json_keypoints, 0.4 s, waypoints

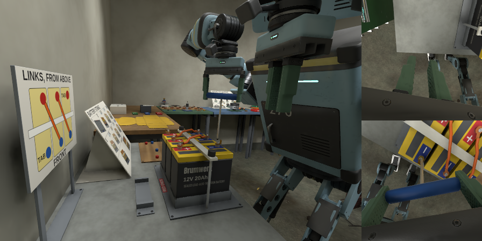R 385 -77 329, 0 0 -100, 57 -82 0, 99. L 471 176 333, -1 0 -100, -34 -94 1, 20. Base. Camera 751 364 352, -44 -88 -19, -90 44 5
{"right": {"points": [385.0, -76.4, 449.3, 351.4, -27.5, 329.2, 418.8, -125.7, 329.4]}, "left": {"points": [471.8, 176.9, 453.5, 464.1, 157.8, 333.6, 477.7, 195.2, 333.4]}, "base": [0.0, 0.0, 0.000]}

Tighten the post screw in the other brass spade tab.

{"right": {"points": [406.6, -115.3, 472.4, 353.3, -103.7, 352.4, 459.9, -127.2, 352.5]}, "left": {"points": [471.2, 176.5, 453.7, 463.5, 157.3, 333.8, 477.2, 194.7, 333.6]}, "base": [0.1, 0.0, 0.000]}
